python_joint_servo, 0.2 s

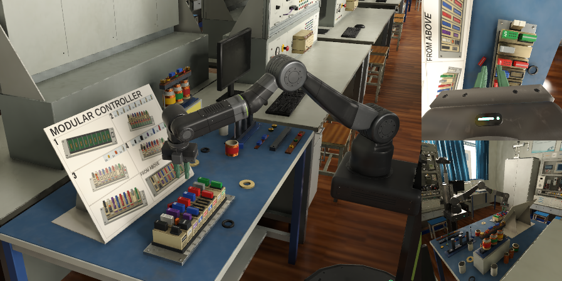R joints -46 66 39 -10 82 124, 608 430 144, 5 -20 -98, -97 -25 0, 21. Torso joints 488. Base. Camera -96 1613 886, 41 -81 -41, -89 -45 -1
arm.servo_j([-0.811, 1.148, 0.673, -0.172, 1.432, 2.168])
arm.gripper.move(0.021)
torso.move(0.488)
base.move(0.000, 0.000, 0.000)

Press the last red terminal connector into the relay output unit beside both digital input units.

arm.servo_j([-0.780, 1.283, 0.420, -0.136, 1.614, 2.494])
